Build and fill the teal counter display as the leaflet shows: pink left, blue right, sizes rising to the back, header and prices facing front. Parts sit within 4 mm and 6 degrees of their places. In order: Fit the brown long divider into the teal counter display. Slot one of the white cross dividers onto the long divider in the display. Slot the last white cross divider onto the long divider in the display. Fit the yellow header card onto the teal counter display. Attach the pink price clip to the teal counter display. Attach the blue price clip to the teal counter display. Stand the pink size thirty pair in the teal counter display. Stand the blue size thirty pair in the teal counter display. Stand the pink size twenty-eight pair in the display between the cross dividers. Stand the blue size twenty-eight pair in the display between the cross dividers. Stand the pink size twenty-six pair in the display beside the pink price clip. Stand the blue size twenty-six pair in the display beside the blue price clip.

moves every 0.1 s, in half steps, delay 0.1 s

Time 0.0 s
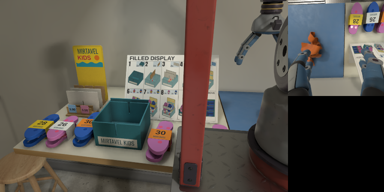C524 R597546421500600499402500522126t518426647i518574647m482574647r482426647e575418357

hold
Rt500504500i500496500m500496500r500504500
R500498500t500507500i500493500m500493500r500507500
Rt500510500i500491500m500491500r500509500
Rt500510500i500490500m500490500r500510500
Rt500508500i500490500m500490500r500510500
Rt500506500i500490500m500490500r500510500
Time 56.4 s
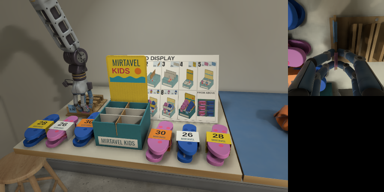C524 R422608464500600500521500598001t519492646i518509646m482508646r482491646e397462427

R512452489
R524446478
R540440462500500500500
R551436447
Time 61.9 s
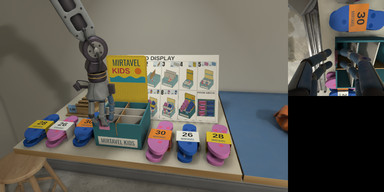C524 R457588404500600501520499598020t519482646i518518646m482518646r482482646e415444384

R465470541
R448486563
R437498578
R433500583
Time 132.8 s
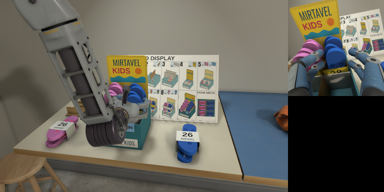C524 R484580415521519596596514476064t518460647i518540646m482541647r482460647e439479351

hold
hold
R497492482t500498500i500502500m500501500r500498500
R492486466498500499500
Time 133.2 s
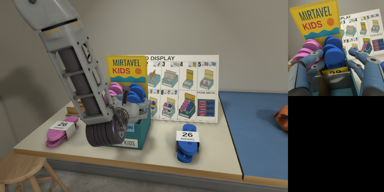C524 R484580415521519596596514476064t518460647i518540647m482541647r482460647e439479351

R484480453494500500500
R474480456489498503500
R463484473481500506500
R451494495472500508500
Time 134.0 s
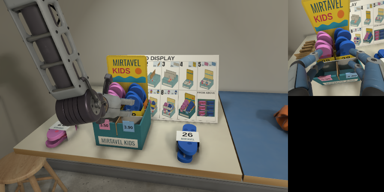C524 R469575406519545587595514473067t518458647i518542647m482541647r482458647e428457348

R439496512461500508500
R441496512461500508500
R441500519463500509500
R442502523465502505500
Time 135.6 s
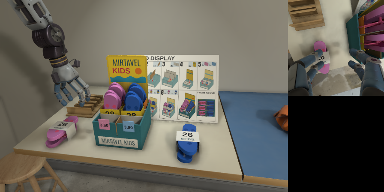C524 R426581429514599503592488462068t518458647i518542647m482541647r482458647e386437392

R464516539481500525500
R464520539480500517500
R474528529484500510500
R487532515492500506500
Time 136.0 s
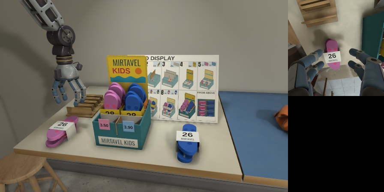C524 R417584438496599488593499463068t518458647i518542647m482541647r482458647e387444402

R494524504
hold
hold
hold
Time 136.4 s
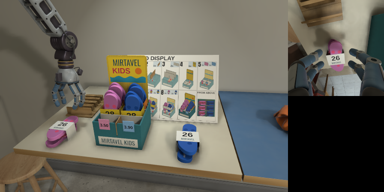C524 R415589440493599484593500463068t518458647i518542647m482541647r482458647e388449406

R502500501498500499500
hold
R500500500
hold
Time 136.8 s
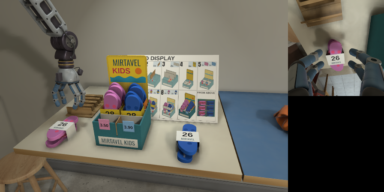C524 R415589440494598483593500463068t518458647i518542647m482541647r482458647e388449406

R500502500
R500518500
R500540500
R501558498
R501566498
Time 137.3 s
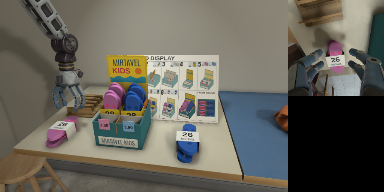C524 R415593439494598483593500463068t518458647i518542647m482541647r482458647e389452408

R498562499
R498550499
R500528500
hold
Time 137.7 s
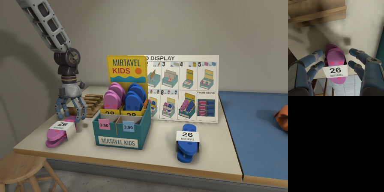C524 R415605439494598483593500463068t518458647i518542647m482541647r482458647e393461413

hold
Rt500501500i500499500m500499500r500501500
Rt500505500i500495500m500495500r500505500
Rt500508500i500492500m500492500r500508500
Rt500510500i500489500m500489500r500511500
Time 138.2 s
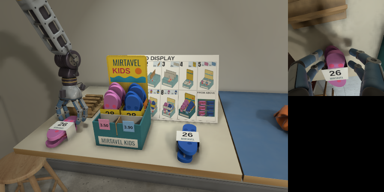C524 R415606439494598483593500463062t518461647i518540647m482539647r482461647e393461413

Rt500511500i500489500m500489500r500511500
Rt500511500i500488500m500488500r500512500
Rt500511500i500488500m500499500r500499500
Rt500505500i500492500m500498499r500502499
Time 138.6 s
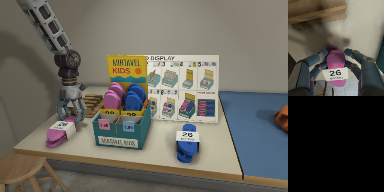C524 R415606439494598483593500463038t518473647i518528647m482530647r482469647e393461413

Rt500503498i500497498m500490497r500509497
Rt500505497i500493496m500483495r500516496
R500498500t500506498i500493497m500484496
R500482500r500514497
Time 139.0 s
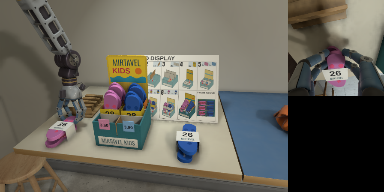C524 R415606439494598483593500463029t518477646i518522645m482530646r482470646e393461413

R500462500t500504499i500495499
R498434499503500499500
R500410500504500499500
R501394498507500498500t500505498i500494498m500485496r500514496
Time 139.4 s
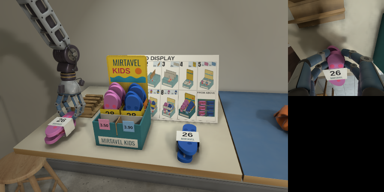C524 R415599439494599484593500463026t519478646i518521645m482528646r482471646e391455410

R503392497511500499500t500506498i500492498m500484496r500516496
R512398489518500495500t500507498i500491497m500482495r500517495
R525410481527500494500
R532434473532500494500i500492498
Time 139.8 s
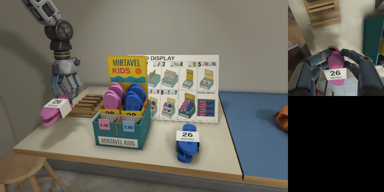C524 R416577439496600494593501463024t519480645i518520645m482527646r482473646e384439397

R537458470534498492500
R535476469532498494500
R530482472527500494500
R526486477523500495500
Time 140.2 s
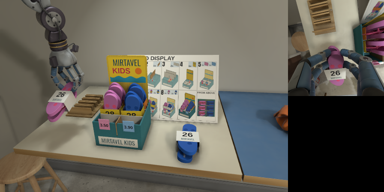C524 R423566433501598518594505465022t519480645i518519645m482525646r482474646e382429382

R523486480521500494500
R520488483518500495500i500494498
R518488483516500495500
R518490483516498497500
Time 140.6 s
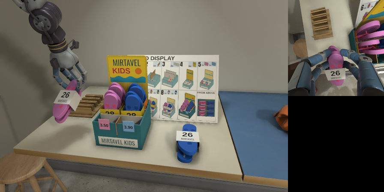C524 R429563429506594535594507466021t519481645i518518644m482525646r482474646e384426373

R518490483518498497500
R520488483518500495500
R523486480521500494500
R528484478525498494500
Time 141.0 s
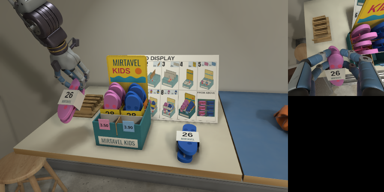C524 R433561426508589545594508467021t519481645i518518644m482524646r482475645e385425369

R534482473530498493500
R537480470534500492500
R540478469537500491500
R542478468539498492500
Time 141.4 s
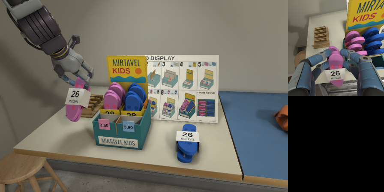C524 R441556421513574566595511469021t519481645i518518644m482524646r482475645e392426360

R540478467539498492500
R542478468539500490500
R540478467539500490500m501485495r501514496
R542480468539500492500m501485495r501514496
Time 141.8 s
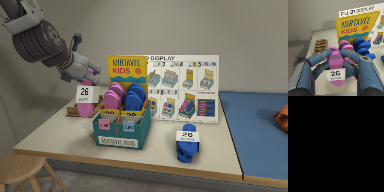C524 R448551415517555582596512473020t519481645i518518644m482524646r482475645e400430354

R540482469537498491500m501485495r501514496
R538490473534498492500m501485495r501514496
R533498475532500494500m501486495r501514496
R525514483523500495500i501495499m501486495r501514496
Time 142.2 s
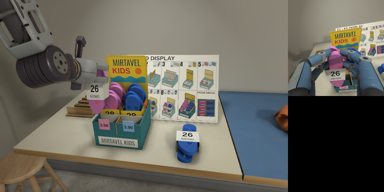C524 R457546409519530593597512477020t519481645i518518644m482524646r482475645e412439347

R514526490514500496500i501495499m501486495r501515496
R506522496507500498500i501495499m501486496r501514496
Ri501495498r501514496
Ri501495498r501514496
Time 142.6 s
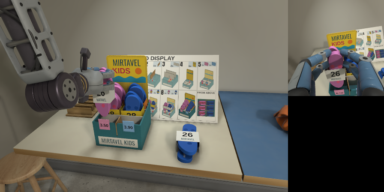C524 R461550406519518596597512478020t519481645i518518645m482524645r482475645e421448344

Ri501495498m501486495r501514496
Ri501495498m501486495r501514496
Ri501495499m501486496r501514496
Ri501495499m501486496r501515496
Ri501495499m501486496r501515496
Ri501495498m501486495r501514496
Ri501495498m501485495r501514496
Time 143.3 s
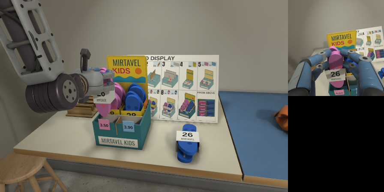C524 R461550406520518596597512478020t519481645i518518645m482524645r482475645e421448344

R500502500i501495498m501485495r501514496
R499508502502498501500i501495499m501486496r501514496
R499516502503498499500i501495499m501486496r501514496
R499520502503498499500i501495499m501486496r501514496
R497520501503498499500i501495498m501486495r501514496
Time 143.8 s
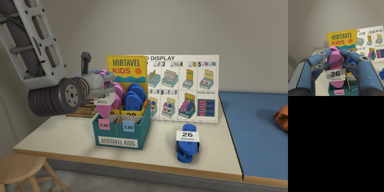C524 R460552406519517597597511479020t519481645i518518645m482524645r482475645e423450344

R499520502i501495498m501486495r501514496
R500516500i501495498m501486495r501514496
R500510500i501495498m501486496r501514496
Ri501495498m501486496r501514496
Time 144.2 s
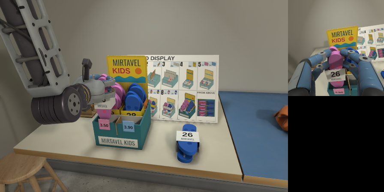C524 R460556406518516597597511480020t519481645i518518645m482524645r482475645e426454344

Ri501495499m501486496r501514496
Ri501495499m501486496r501514496
R500500500i501495499m501486496r501514496
R500514500i501495498m501486496r501514496
R500530500t499504498i501495498m501486496r501514496
R500548500i501495498m501486496r501514496
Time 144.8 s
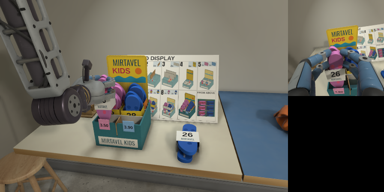C524 R460557406518516597597511480020t519481645i518518645m482524645r482475645e427455345

R500558500i501495499m501486496r501514496
R500564500i501496499m501485496r501514496
R499564497t500504499i501495499m501485496r501514496
R499556497i501495498m501485496r501514496
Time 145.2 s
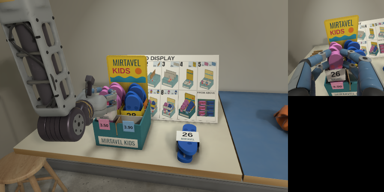C524 R460569406518516597597511480020t518481644i518518645m482524645r482475645e433465345

R499544497i501495498m501485495r501514496
R498530499i501495498m501485495r501514496
R500522500i501495499m501485496r501514496
Ri501495499m501486496r501514496
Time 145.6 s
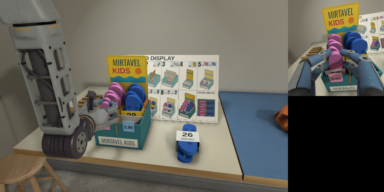C524 R460579406518516597597511480020t518481645i518518645m482524645r482475645e438475345

R500504500i501495499m501486496r501514496
Ri501495498m501486496r501514496
Ri501495498m501485496r501514496
Rt500503499i501496499m501488497r501512497
Rt500501500i500499500m500496499r500505499
Rt500499500i500501500m500501500r500499500
hold
Rt500499500i500501500
Rt500499500m500501500r500499500
